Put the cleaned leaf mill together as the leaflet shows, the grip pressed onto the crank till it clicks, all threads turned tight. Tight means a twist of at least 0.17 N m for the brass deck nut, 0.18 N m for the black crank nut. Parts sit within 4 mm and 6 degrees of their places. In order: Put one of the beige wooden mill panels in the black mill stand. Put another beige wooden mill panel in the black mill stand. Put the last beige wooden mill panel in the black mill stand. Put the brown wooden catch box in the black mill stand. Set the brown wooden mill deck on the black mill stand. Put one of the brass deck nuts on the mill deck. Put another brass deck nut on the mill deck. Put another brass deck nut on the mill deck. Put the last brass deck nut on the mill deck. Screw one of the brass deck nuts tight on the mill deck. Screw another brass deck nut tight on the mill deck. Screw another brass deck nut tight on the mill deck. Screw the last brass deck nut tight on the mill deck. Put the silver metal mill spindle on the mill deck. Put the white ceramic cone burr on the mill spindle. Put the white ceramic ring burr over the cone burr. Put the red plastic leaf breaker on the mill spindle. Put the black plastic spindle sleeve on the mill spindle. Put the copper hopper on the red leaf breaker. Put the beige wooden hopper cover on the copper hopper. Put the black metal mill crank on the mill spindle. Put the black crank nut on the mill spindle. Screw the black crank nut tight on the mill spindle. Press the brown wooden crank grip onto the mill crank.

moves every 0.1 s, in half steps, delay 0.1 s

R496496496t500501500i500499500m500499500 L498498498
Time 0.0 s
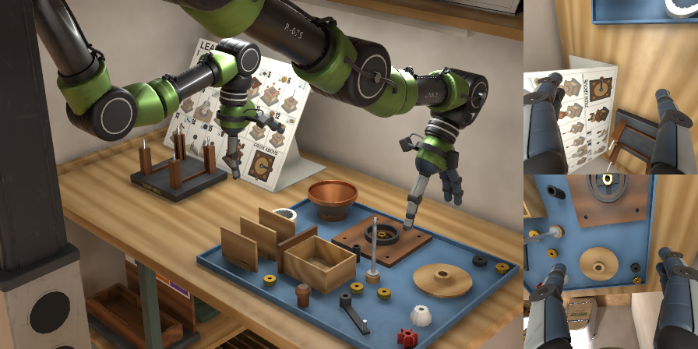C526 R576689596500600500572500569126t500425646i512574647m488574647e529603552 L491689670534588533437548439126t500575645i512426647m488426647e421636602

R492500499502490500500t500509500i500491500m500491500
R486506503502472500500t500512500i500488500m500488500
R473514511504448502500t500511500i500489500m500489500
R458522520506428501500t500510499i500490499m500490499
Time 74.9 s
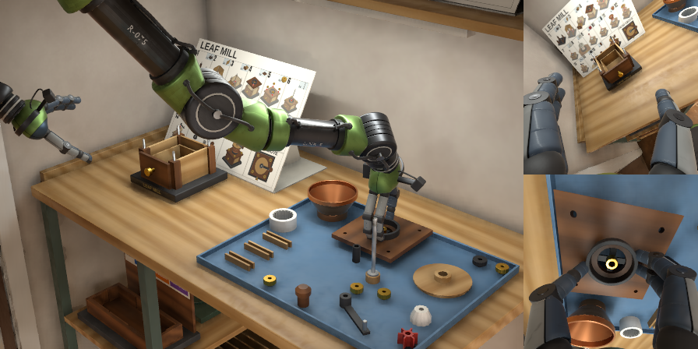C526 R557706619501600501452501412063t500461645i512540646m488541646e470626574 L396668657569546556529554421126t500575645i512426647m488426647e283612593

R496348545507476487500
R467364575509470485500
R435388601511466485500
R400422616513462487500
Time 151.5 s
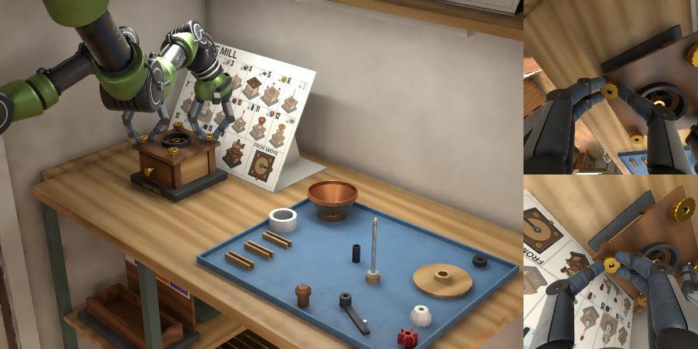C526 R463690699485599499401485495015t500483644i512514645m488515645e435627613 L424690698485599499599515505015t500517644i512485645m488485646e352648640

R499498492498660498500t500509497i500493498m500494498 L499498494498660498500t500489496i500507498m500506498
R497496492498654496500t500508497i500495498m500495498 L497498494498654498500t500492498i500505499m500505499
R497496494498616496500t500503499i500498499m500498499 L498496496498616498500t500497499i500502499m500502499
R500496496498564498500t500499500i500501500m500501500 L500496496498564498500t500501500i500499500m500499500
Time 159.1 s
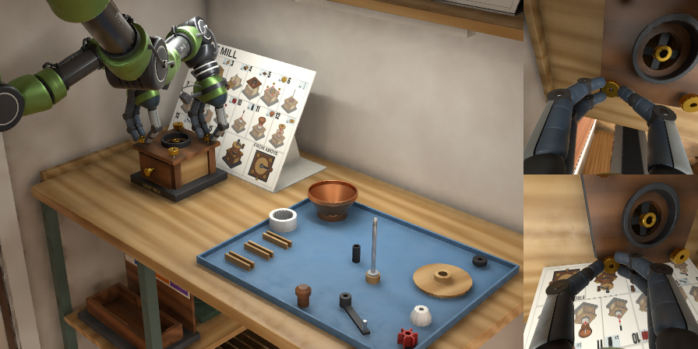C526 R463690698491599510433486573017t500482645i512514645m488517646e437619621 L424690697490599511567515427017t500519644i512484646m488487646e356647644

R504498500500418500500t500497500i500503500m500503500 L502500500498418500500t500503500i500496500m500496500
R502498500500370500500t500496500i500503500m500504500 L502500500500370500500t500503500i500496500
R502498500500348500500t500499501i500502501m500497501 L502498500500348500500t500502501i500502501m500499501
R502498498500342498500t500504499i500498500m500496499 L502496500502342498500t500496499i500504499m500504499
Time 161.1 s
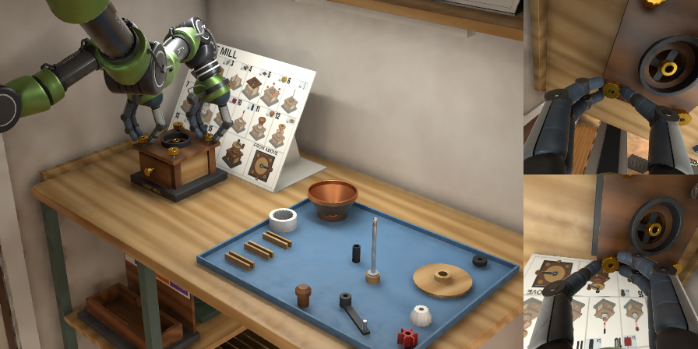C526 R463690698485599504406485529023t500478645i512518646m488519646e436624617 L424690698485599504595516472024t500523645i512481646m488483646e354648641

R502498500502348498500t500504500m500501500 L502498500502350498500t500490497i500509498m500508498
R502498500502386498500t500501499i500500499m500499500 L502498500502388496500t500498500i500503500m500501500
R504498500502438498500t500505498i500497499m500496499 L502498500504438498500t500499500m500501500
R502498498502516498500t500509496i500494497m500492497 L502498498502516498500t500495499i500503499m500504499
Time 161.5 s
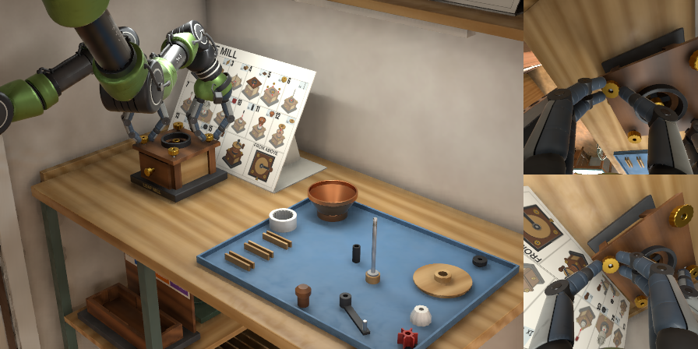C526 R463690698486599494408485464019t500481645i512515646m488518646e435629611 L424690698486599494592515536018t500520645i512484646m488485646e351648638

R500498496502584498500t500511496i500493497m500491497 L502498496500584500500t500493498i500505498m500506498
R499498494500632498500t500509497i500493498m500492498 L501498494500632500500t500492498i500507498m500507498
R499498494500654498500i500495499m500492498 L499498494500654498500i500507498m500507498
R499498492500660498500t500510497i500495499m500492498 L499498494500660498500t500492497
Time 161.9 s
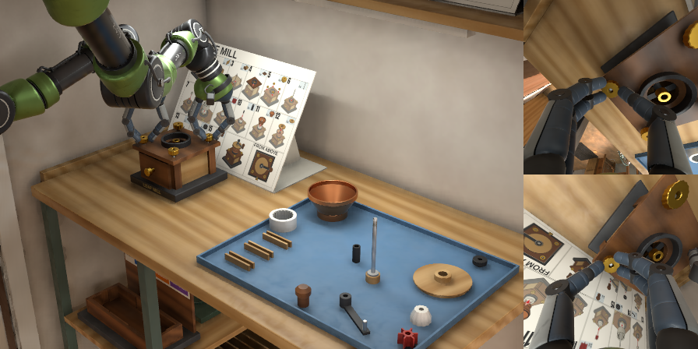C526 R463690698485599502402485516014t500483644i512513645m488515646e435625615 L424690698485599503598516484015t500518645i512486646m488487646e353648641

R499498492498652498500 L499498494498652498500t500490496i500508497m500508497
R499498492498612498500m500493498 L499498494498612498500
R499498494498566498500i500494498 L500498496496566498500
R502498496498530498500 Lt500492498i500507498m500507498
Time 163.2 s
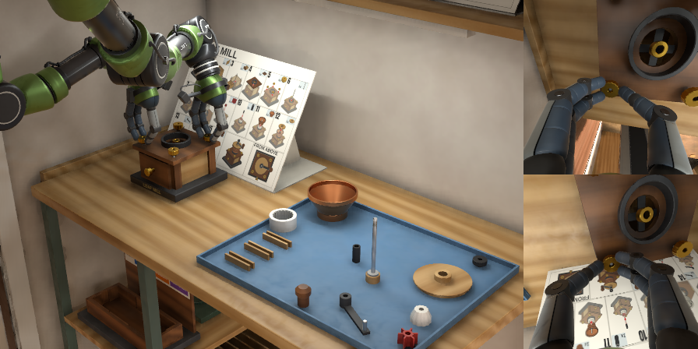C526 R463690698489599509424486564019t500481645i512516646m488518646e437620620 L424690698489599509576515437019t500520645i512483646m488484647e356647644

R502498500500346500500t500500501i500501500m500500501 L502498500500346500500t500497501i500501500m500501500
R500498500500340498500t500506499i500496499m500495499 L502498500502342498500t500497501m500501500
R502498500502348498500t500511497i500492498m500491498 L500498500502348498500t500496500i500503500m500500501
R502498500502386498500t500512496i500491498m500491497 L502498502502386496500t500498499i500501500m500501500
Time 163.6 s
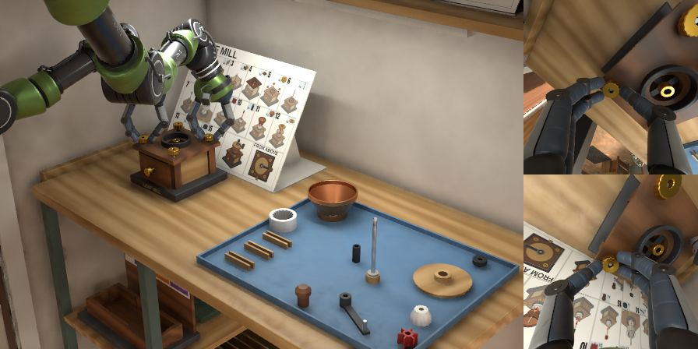C526 R463690698485599497402485488017t500482645i512514645m488516646e435627613 L424690698485599498598516513019t500520646i512484646m488484647e352648639

R502496500502438498500 L502498500502438498500t500493497i500504498m500505498
R500498496502516498500t500511496i500493498m500491497 L500498498502516498500t500489495i500507497m500509496
R499498494502584500500t500506498i500496499m500494498 L500498496502584500500t500488495i500508497m500510496
R499498492500632500500 L499498494500632500500t500489496i500508497
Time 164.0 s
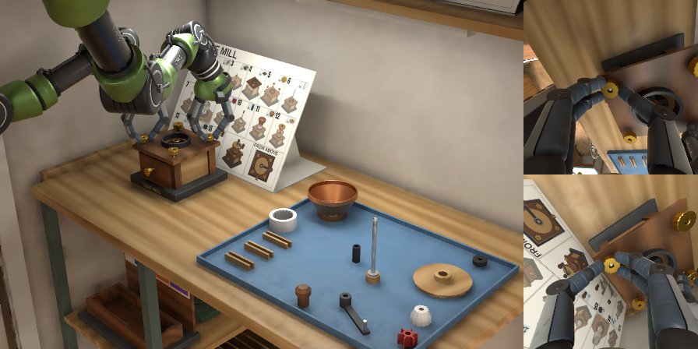C526 R463690698486599496404485477015t500483644i512513645m488516646e435628612 L424690698486599496596515523016t500518644i512485646m488485646e352648639

R499498492500654498500t500507498i500496499 L499496494500654500500
R497498492498660498500t500509497i500495498m500493498 L497496494498662498500
R497498492498652496500t500507498i500496499m500494499 L497496494498656496500t500492497i500505498m500506498
R499498494498614498500t500502499i500499499m500498499 L499496494498618496500t500497499i500502499m500502499
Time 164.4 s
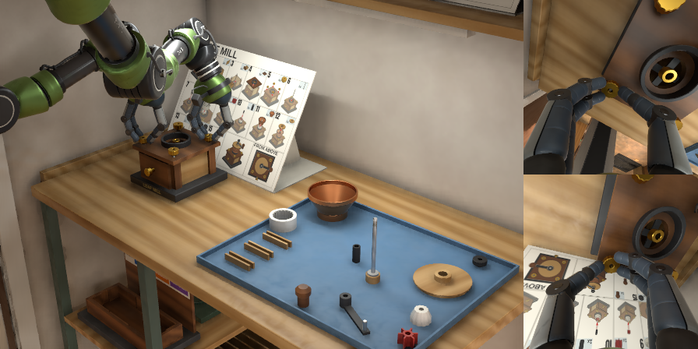C526 R463690698487599508418485555015t500483644i512513645m488516646e436621619 L424690697487599508583516446016t500518644i512485646m488486646e355647643

R499498494498562498500t500499500i500501500m500501500 L500496496498566498500t500501500i500499500m500499500
R502498498498484498500t500498500i500502500m500502500 L502498498498486500500t500502500i500498500m500498500
R502498500500416500500t500497500i500503500m500503500 L502498500498418500500t500503500i500497500m500497500
R502498500500368500500t500496500i500504500m500504500 L502498500500368500500t500503500i500497500m500497500
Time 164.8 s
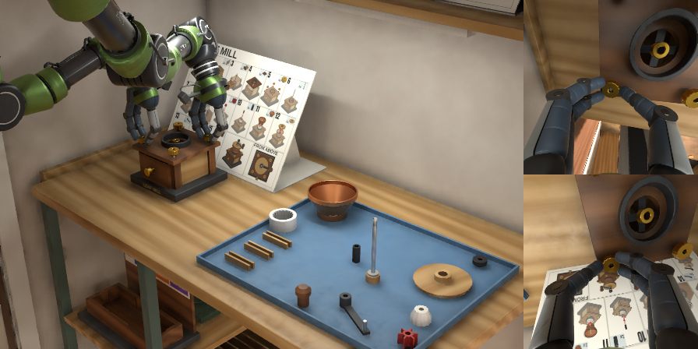C526 R463690698489599509424486564019t500480645i512515645m488518646e437620620 L424690698488599509576515437021t500521645i512483646m488483646e356647644

R502498500500346500500t500498501i500500502m500498501 L502498500500348500500t500502501i500502501m500501501
R502496500500340498500t500504499i500498500m500496499 L502498500502342498500t500496500i500502500m500503500
R502496500502348498500t500510497i500494498m500492498 L502498500502350498500t500498501i500501501m500502501
R504498500502386498500t500513496i500491497m500491497 L502498500504386496500i500501500m500501500
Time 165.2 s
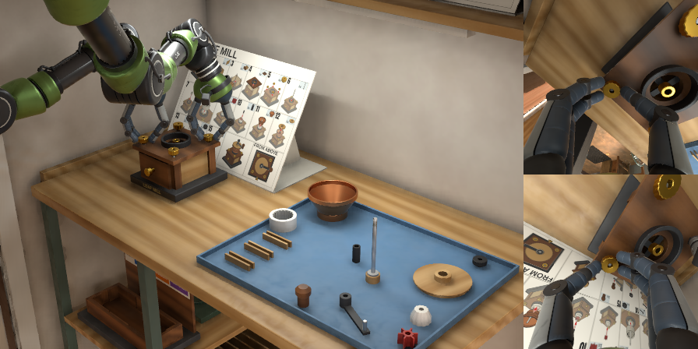C526 R463690698485599497402485487018t500481644i512515646m488516646e435627613 L424690698485599497598516512020t500521645i512483646m488484647e352648639

R502498498502438498500 L502498500502438498500t500497499i500503500m500503499
R502498496502516498500m500492497 L502498498502516498500t500490496i500508497m500508497
R499498494502584500500t500510497i500493498m500491497 L502498496500584500500t500487495i500511496m500511496
R499498494500632500500 L499498494500632500500t500493498i500507498m500507498
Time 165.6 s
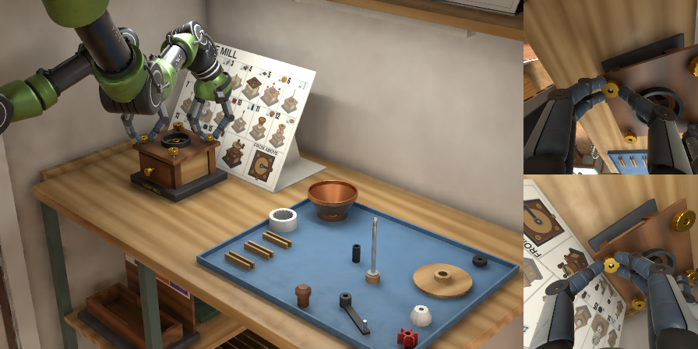C526 R463690698486599496404485477014t500483644i512513645m488515645e435628612 L424690698486599496596515523014t500518644i512486646m488487646e352648639

R499498492500654498500 L499498494500654498500i500505499
R499498492498660498500 L499498492500660498500t500492497i500505498m500506498
R499498492498652496500t500508497i500496498m500495498 L499498494498652498500t500493498i500504499m500505499
R499498494498614496500t500503499i500498499m500498499 L499498494498614498500t500498499i500502499m500502499
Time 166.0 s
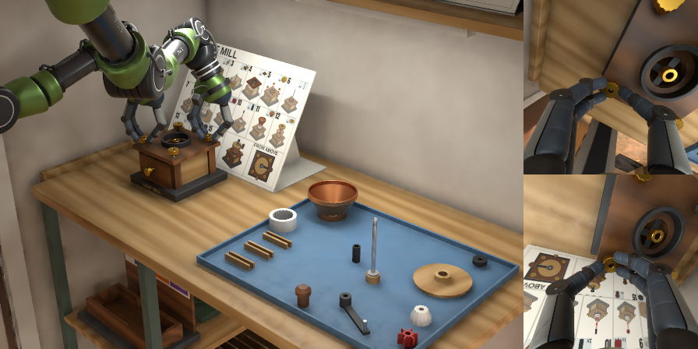C526 R463690698487599508418485555014t500483644i512513645m488514645e436621619 L424690697487599509582515445014t500518644i512486646m488487646e355647643

R499498494498564498500t500499500i500501500m500501500 L500498496498562498500t500501500i500499500m500499500
R502498496498486500500t500498500i500502500m500502500 L502498496498484498500t500503500i500498500m500498500
R502500498498418500500t500497500i500503500m500503500 L502498500500416500500t500503500i500497500m500496500
R502500500500368500500t500496500i500503500m500504500 L502498500500370500500t500504500i500496500m500496500
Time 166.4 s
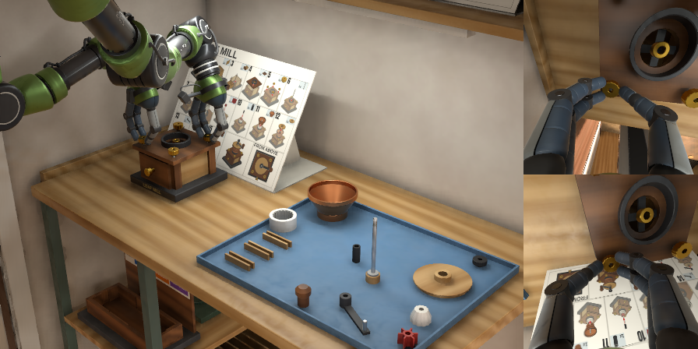C526 R463690698489599509424486564019t500480645i512515645m488517645e437620620 L424690698489599509576515437019t500521645i512484646m488485646e356647644

R502498500500346500500t500500501i500501501m500501501 L502498500500348500500t500498501i500499500m500500501
R502498500500340498500t500506499i500496500m500496500 L502498500502342498500i500499501
R502496500502348498500t500512497i500492498m500492498 L502498502502348498500i500499500m500502500
R502498500502386498500t500512495i500492497m500491497 L504498502502386496500t500499499i500501500m500502499
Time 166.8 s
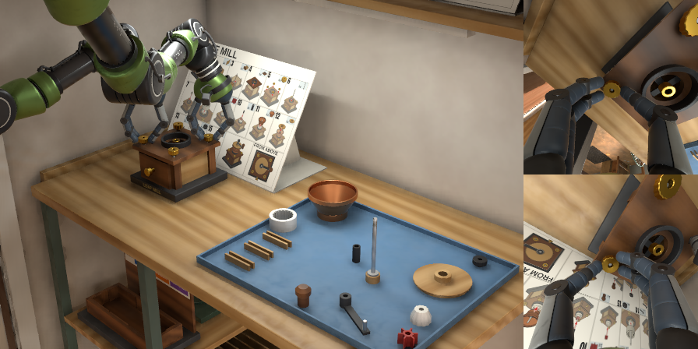C526 R463690698485599497402485488016t500482645i512514646m488516646e435627613 L424690698484599498598516513021t500521646i512482647m488484647e352648639

R502498500502438498500t500511496i500493498m500492498 L504498500502438498500t500494497i500505498m500505497
R500498496502516498500 L502498498502516498500t500489495i500509497m500508496
R499498494502584500500i500493498m500491497 L500498496502584500500t500494498i500505498m500506498
R499498492500632500500 L499498494500632500500t500494498i500505498m500507498
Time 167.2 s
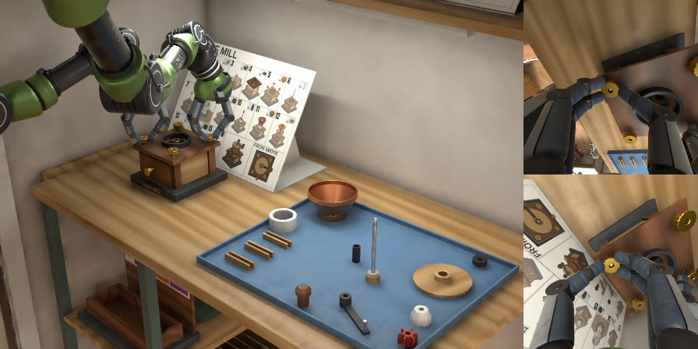C526 R463690698486599496404485477014t500483644i512513645m488515646e435628612 L424690698486599496596515523016t500518644i512484646m488486645e352648639

R499498492500654498500 L499498494500654498500i500506499
R499498492498660498500 L499498494498662498500t500492498i500505499
R497498492498652496500t500507497i500495498m500494498 L499498494498654496500t500494498i500504499m500504499
R499498494498614496500t500503499i500498499m500498499 L499498494498616498500t500498499i500501499m500501499
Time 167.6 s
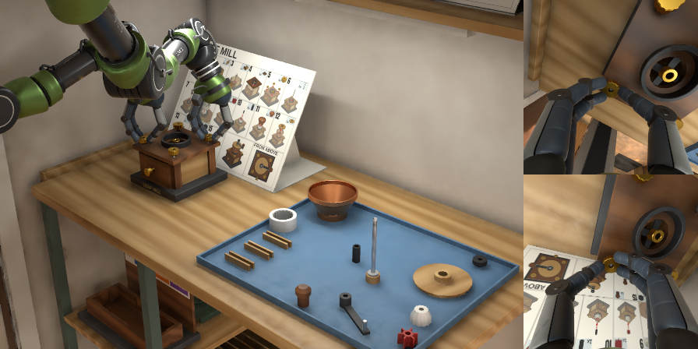C526 R463690698488599509423485562014t500483644i512513645m488515646e436621619 L424690697488599510577515438015t500518644i512486646m488487645e355647643

R499498494498562498500t500499500i500501500m500501500 L500498496498564498500t500501500i500499500m500499500
R502498496498484500500t500498500i500502500m500502500 L502498498498486498500t500503500i500498500m500498500
R502498498500416500500t500497500i500503500m500503500 L502498500498418500500t500504500i500497500m500497500
R502498500500368500500t500497500i500504500m500504500 L502498500500370500500m500497500
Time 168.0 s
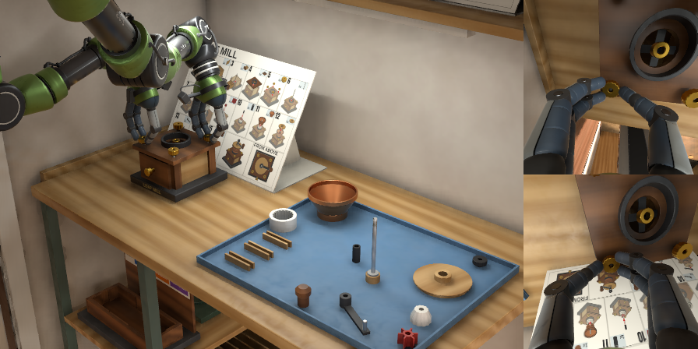C526 R463690698489599509424486563019t500480644i512515645m488517646e437620620 L424690698489599509576514437020t500521644i512483646m488485646e356647644

R502498500500346500500t500499501i500501501m500500501 L502498500500348500500t500498501i500501501m500498501
R502496500500340498500t500505499i500496499m500495499 L502498500502342498500t500498501m500498501
R502496500502348498500t500511497i500492498m500491498 L502498500502348498500t500498501m500498501
R504498500502386498500t500512496i500491497m500491497 L502498502502386498500t500499500i500501500m500501500
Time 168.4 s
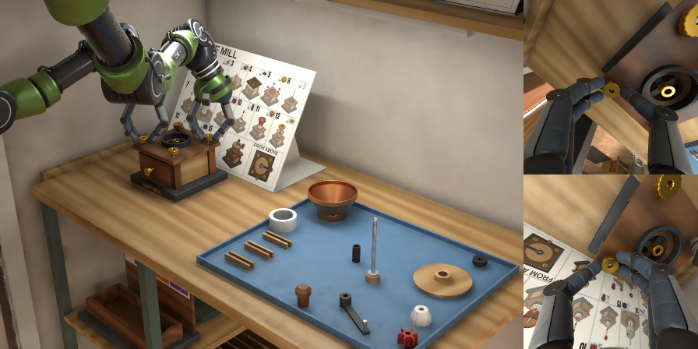C526 R463690698485599497402485487017t500481644i512513645m488515646e435627613 L424690698485599497598516512021t500521645i512484646m488483646e352648639

R502498500502438498500 L502498500502438498500t500495498i500503498m500505498
R502498498502516498500m500492498 L502498498502516498500t500490496i500507497m500508497
R500498496502584498500 L499498494502584498500
R499498494500632500500i500494498m500491497 L499498494500632500500i500507498m500507498
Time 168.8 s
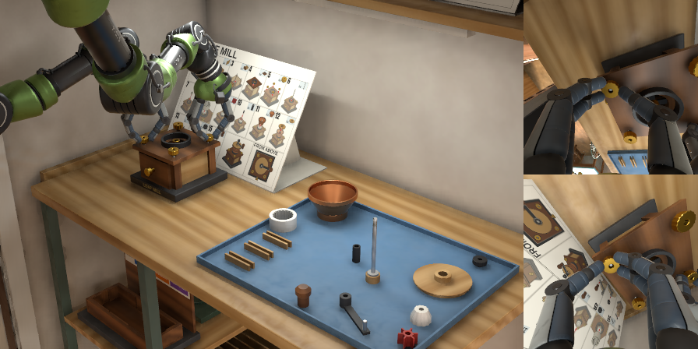C526 R463690698486599496404485477014t500482644i512512645m488515646e435628612 L424690698486599496596515523016t500519644i512485646m488486645e352648639

R499498494500654498500t500510497 L499498492500654500500
R499498492500660498500 L499498492498660498500t500490497i500507498
R499498492498652496500 L499498494498654496500
R499498494498612496500 L499500494498612496500t500490497i500507498
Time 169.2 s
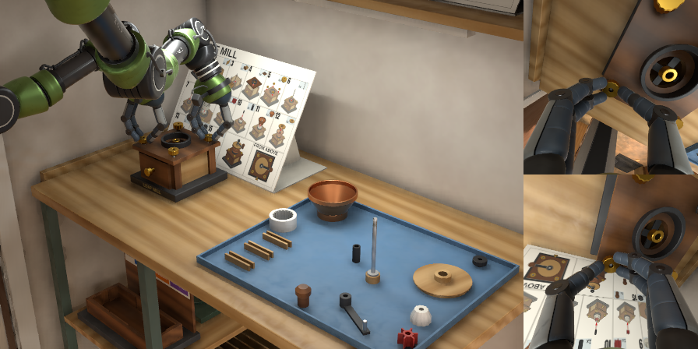C526 R463690698487599509417485554014t500483644i512512645m488515646e436622619 L424690697487599509582515446014t500518644i512486645m488488645e355647643

R501498494498566498500 L500500496498566498500i500508497m500505499
R502498496498530498500
R502498496
hold
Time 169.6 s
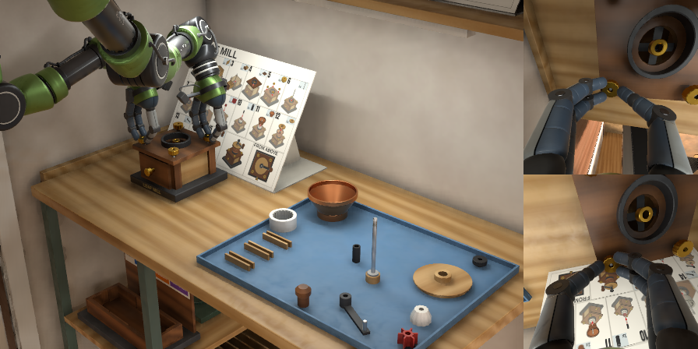C526 R463690698491599511436486575014t500483644i512512645m488515646e437618622 L424690697491599511564514424013t500517644i512486645m488488645e357647645

hold
R502498496500504500500t500507498i500495499m500494498 L500500498500502500500t500493498i500506498m500504499
R502498496500498500500t500502499i500498499m500498499 L500500498500496500500t500498499i500502499m500501499
R502498498500456502500t500499500i500501500m500501500 L502500498500456500500t500501500i500499500m500499500
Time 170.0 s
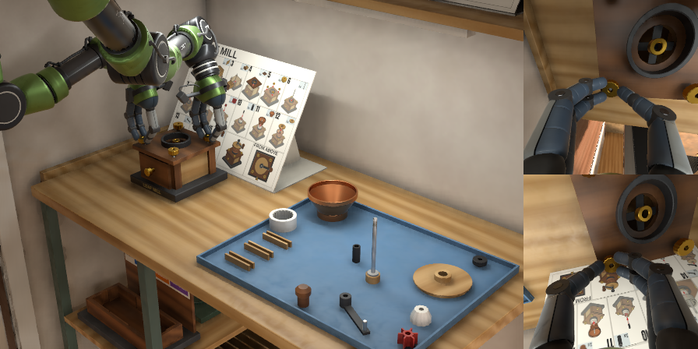C526 R463690698491599510437486576014t500483644i512513645m488515646e437618622 L424690697491599511563514424014t500518644i512486646m488487645e357647645

R502500500500406502500t500498500i500502500m500502500 L502500500500406500500t500502500i500498500m500498500
R502500500500366500500t500497500i500503500m500503500 L502500500500366500500t500503500i500496500m500497500
R502500500500346500500t500500501i500501501m500500501 L502500500500346500500t500500501i500499501m500499501
R500498500502340498500t500506498i500496499m500496499 L502498502502340498500t500494499i500504500m500504500
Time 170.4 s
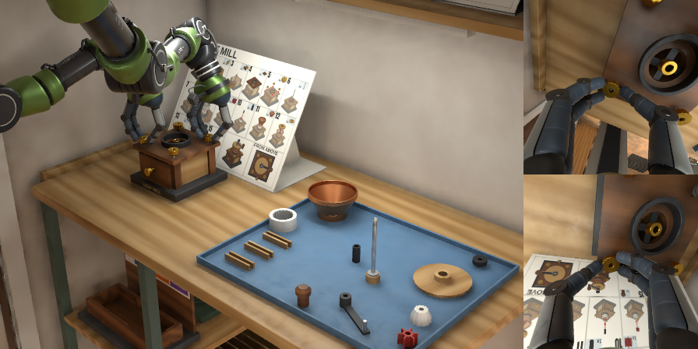C526 R463690698485599504406485529021t500480645i512517646m488518646e436623617 L424690698485599504594516471020t500521645i512483646m488484646e354648642

R500496500502348498500t500511497i500492498m500491498 L502496502504348498500t500489497i500508498m500508498
R502496500502386496500t500512496i500491497m500491497 L502496502504386496500t500488496i500509497m500508497
R502496498502438498500i500493498 L502496500504438496500t500488496i500508497m500508497
R500498496502516498500t500511496m500492497 L502498498502516498500
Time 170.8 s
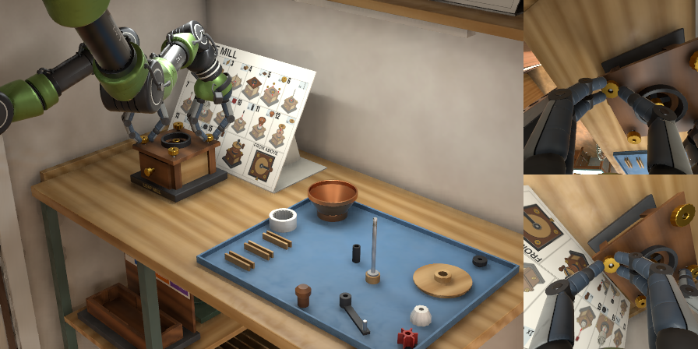C526 R463690698487599494408486464014t500483644i512514645m488515646e435629611 L424690698486599494592515536014t500518644i512486646m488487646e351648638

R499498494502584500500i500493498 L500498496500584500500i500508497
R499498492500632500500 L499498494500632500500
R499498492500654500500 L499496494500654500500m500508497
R497498492498660498500 L499496494500662498500
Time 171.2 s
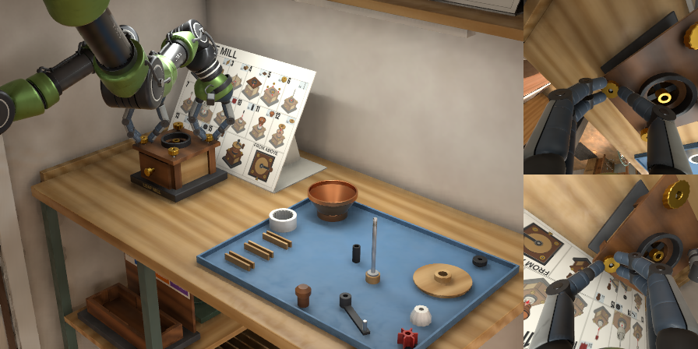C526 R463690698485599503402485516014t500483644i512513645m488515646e435625615 L424690698485599502598516485014t500518644i512486645m488487646e353648640

R497498492498652496500t500508497i500495498m500494498 L499496494498654498500t500492497i500506498m500506498
R499498494498614496500t500503499i500498499m500498499 L499496494496616496500t500497499i500502499m500502499
R499498494498562498500t500499500i500501500m500501500 L500498496496564498500t500501500i500499500m500499500
R502498496498484500500t500498500i500502500m500502500 L502498498498486498500t500502500i500498500m500498500
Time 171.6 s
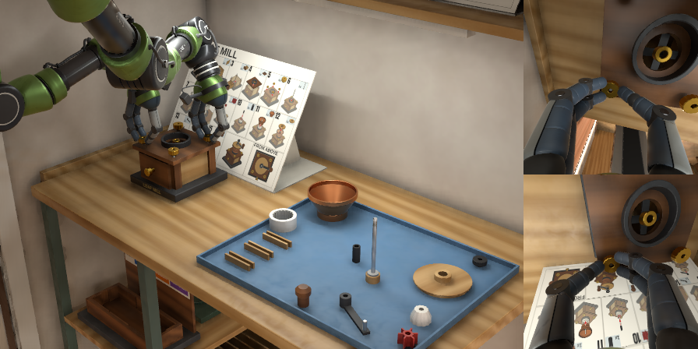C526 R463690698491599511433486573016t500482644i512514645m488516646e437619621 L424690697490599511567514427016t500519645i512485646m488486646e356647644

R502498498498416500500t500497500i500503500m500503500 L502498500500416500500t500503500i500497500m500497500
R502498500500370500500t500496500i500504500m500504500 L502498500500368500500t500504500i500496500m500496500
R502498500500348500500t500500501i500501501m500500501 L502498500500348500500t500502501i500498501m500498501
R500498500500342498500t500506499i500496500m500496500 L502498500502342498500t500495500i500503500m500503500
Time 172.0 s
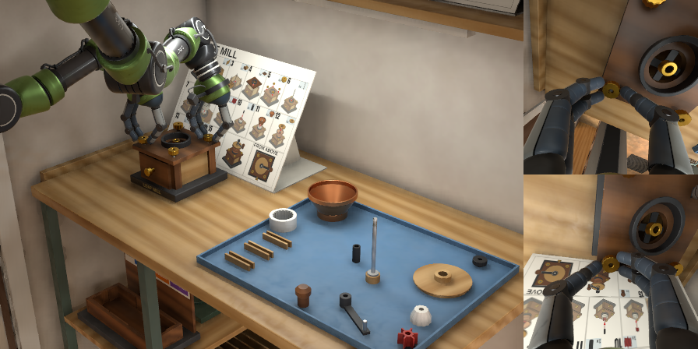C526 R463690698485599504406485529023t500479645i512517646m488519646e436624617 L424690698485599504595515471023t500523645i512482646m488483646e354648641

R502498500502348498500t500511497i500491498m500491498 L502498500502350498500t500490497i500508498m500508498
R502498500502386498500t500512496i500491497m500491497 L502498500502386498500t500498500i500502500m500502500
R502498500502438498500t500512496i500493497m500492497 L502498500502438498500t500498499
R500498498502516498500m500492497 L500498498502516498500t500494498i500504499m500504499
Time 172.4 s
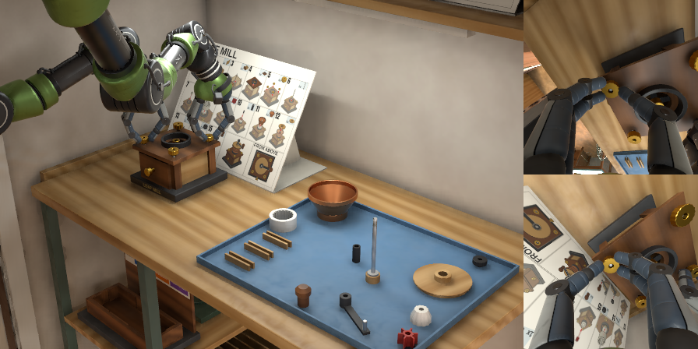C526 R463690698487599494408485464015t500483644i512513645m488515646e435629611 L424690698486599494592515536018t500519645i512484646m488485646e351648639

R499498494502584500500i500493498m500491497 L499498494502584498500t500493498i500505498m500506498
R499498494500632500500 L499498494500632500500
R499498492500654498500 L499498494500654500500t500492498i500506498m500506498
R497496492498660498500 L499498494498660498500t500491497m500506498
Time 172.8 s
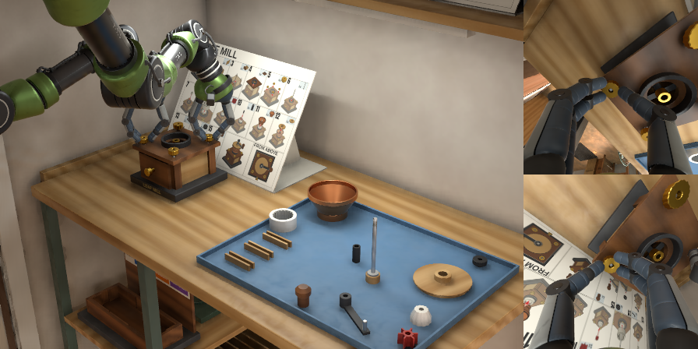C526 R463690698485599504405485526014t500483644i512513645m488515646e435625615 L424690698485599504595516474014t500518645i512486645m488487646e353648640

R497496492498652496500t500508497i500495498m500494498 L499498494498654498500t500493498i500504499m500505499
R499496494498616496500t500503499i500498499m500498499 L499498494498616498500t500498499i500501499m500501499
R499496494498564498500t500499500i500501500m500501500 L500498496498564498500t500501500i500499500m500499500
R502498496498486498500t500498500i500502500m500502500 L500500498498484498500t500503500i500498500m500498500
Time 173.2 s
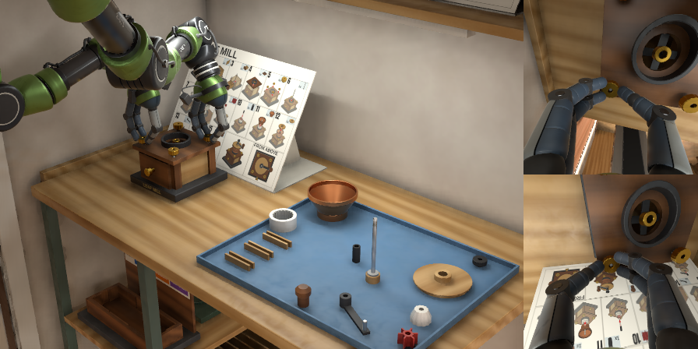C526 R463690698491599511433486573016t500482644i512514646m488516646e437619621 L424690697490599511567515427016t500519645i512486645m488486646e356647644

R502498498498416500500t500497500i500503500m500503500 L502500500498416500500t500504500i500496500m500497500
R502498500500368500500t500497500i500504500m500504500 L502500500500368500500t500504500i500496500m500496500
R502498500500346500500t500500501i500500501m500500501 L502498500500348500500t500502501i500501501m500500501
R502498500500342500500t500506498i500496499m500495499 L502496500502342498500t500496499i500502500m500503499
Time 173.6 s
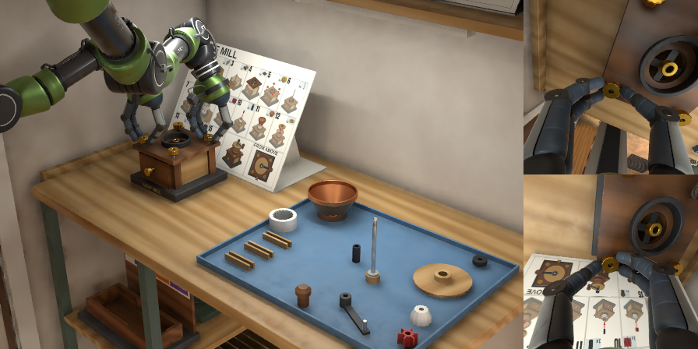C526 R463690698485599504405485529022t500479645i512517646m488519646e435624617 L424690698485599504595516471023t500523645i512482646m488483646e354648642

R502498500500348498500t500511497i500491498m500491498 L502496500502350498500t500490498i500506499m500508498
R502498500502386498500t500512496i500491497m500491497 L502498500502386496500t500498500i500501500m500501500
R502498500502438498500 L502498500502438498500m500500501
R502498496502516498500t500510497m500493498 L502498498502516498500t500496499i500504499m500504499
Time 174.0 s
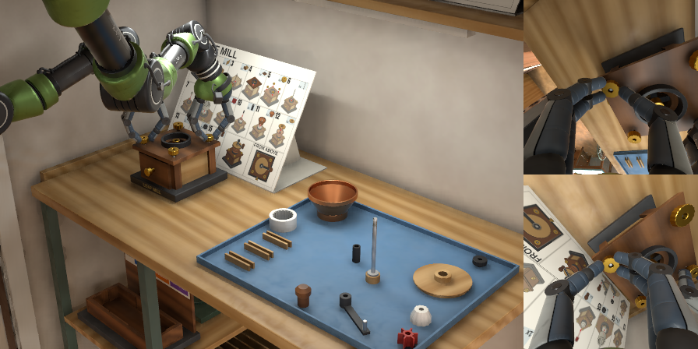C526 R463690698486599494408485464014t500483644i512513645m488515645e435629611 L424690698486599494592515536018t500520645i512484646m488485646e351648638

R499498494502584498500i500493498m500492498 L502500496502584500500t500492497i500507498m500508497
R499498494502632498500 L501500494500632500500t500494498i500505499m500506498
R499498492500654498500t500510496 L499500494500654498500t500493498i500506498m500506498
R499498492500660498500 L499498494498660498500t500492497i500507498m500506498
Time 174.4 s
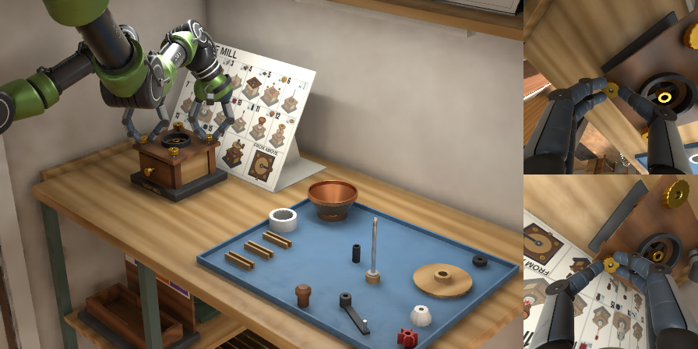C526 R463690698485599503402485516014t500482644i512512645m488514646e435625615 L424690698484599503598516485015t500519644i512486646m488488646e353648641

R499498492498652498500t500508497i500495498m500495498 L499498494498654496500t500493498i500505498m500505498
R499498494498614498500t500503499i500498499m500498499 L499498494498616498500t500498500i500502500m500501500
R499498494498562498500t500499500i500501500m500501500 L502498496498562498500t500501500i500499500m500499500
R502498496498484500500t500498500i500502500m500502500 L502498498498484500500t500502500i500498500m500498500
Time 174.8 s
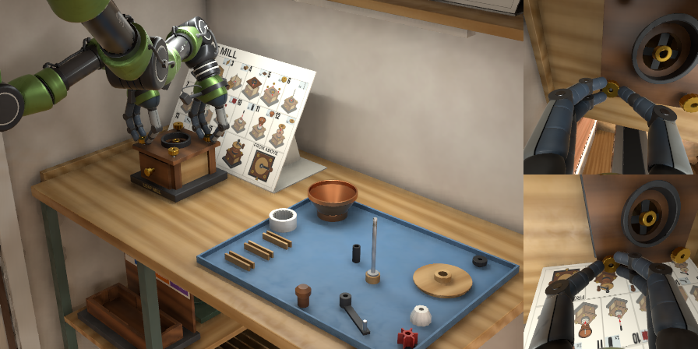C526 R463690698491599511433486573016t500482644i512513645m488515646e437619621 L424690697490599511567515427016t500519645i512486646m488487646e356647644

R502498498498418500500t500496500i500503500m500503500 L502500500498416500500t500504500i500496500m500496500
R502500500498370500500t500496500i500504500m500504500 L502500500500368500500t500504500i500496500
R502498500500348500500t500500501i500501501m500500501 L502498500500346500500t500498501i500501501m500498501
R502498500500340498500t500506499i500496499m500495499 L502496500502342498500t500497501m500498501
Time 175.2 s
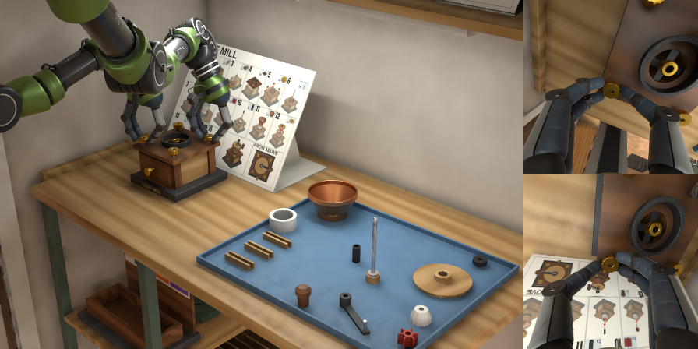C526 R463690698485599504406485529023t500478645i512517646m488518646e436623617 L424690698485599504595515471023t500522645i512482646m488483646e354648642

R502496500502348498500t500511497i500491498m500491498 L502496500502350498500
R502498500502386498500t500499500i500501500m500501500 L502498500504388496500t500499500i500501500m500501500
R502498498502438498500t500503499i500500501m500499500 L502498500504438498500t500495498i500503498m500504498
R502498496502516498500t500507498i500497499m500495499 L502500498502516498500t500490496i500507497m500508497
